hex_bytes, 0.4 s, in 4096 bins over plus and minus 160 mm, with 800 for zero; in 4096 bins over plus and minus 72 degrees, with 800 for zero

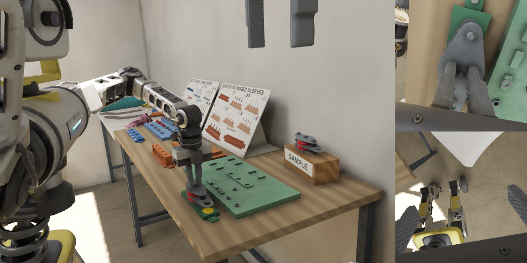R 89 -2 362, 0 100 0, 18 0 -98, 110. L -43 402 851, 0 100 1, 92 0 40, 15. Base. Camera 1308, -2 27 96, 100 9 0

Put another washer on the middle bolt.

8008008008008008000007FF80180E800800800FFF800800800
